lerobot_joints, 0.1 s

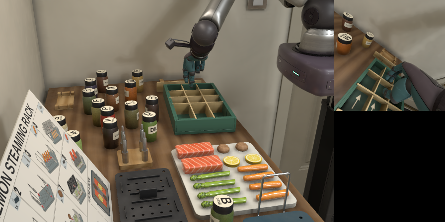R joints 62 66 62 122 74 -87 -32, 406 -188 957, 0 -5 -100, 2 -100 5, 24, tips 15 27 124, 23 66 125, 6 67 125, -10 40 63, -22 40 58. Torso joints 804. Base. Camera 632 997 1408, -11 -90 -43, -99 12 1
{"j1.pos": 62.5, "j2.pos": 65.8, "j3.pos": 61.6, "j4.pos": 122.0, "j5.pos": 73.6, "j6.pos": -87.0, "j7.pos": -31.9, "grip.pos": 25, "thumb_x.pos": 15.1, "thumb_y.pos": 27.3, "thumb_z.pos": 124.0, "index_x.pos": 23.5, "index_y.pos": 66.1, "index_z.pos": 125.2, "middle_x.pos": 6.4, "middle_y.pos": 66.8, "middle_z.pos": 125.4, "ring_x.pos": -9.8, "ring_y.pos": 40.4, "ring_z.pos": 62.8, "little_x.pos": -21.6, "little_y.pos": 40.0, "little_z.pos": 57.8, "t1.pos": 804.4, "forward.pos": 0.0, "left.pos": 0.0, "turn_left.pos": 0.0}

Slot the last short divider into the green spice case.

{"j1.pos": 69.4, "j2.pos": 65.6, "j3.pos": 58.1, "j4.pos": 117.2, "j5.pos": 67.6, "j6.pos": -80.0, "j7.pos": -40.7, "grip.pos": 25, "thumb_x.pos": 15.1, "thumb_y.pos": 27.4, "thumb_z.pos": 124.0, "index_x.pos": 23.9, "index_y.pos": 66.5, "index_z.pos": 125.8, "middle_x.pos": 6.3, "middle_y.pos": 66.9, "middle_z.pos": 125.3, "ring_x.pos": -9.8, "ring_y.pos": 40.4, "ring_z.pos": 64.2, "little_x.pos": -21.6, "little_y.pos": 39.4, "little_z.pos": 59.1, "t1.pos": 804.5, "forward.pos": 0.0, "left.pos": 0.0, "turn_left.pos": 0.0}
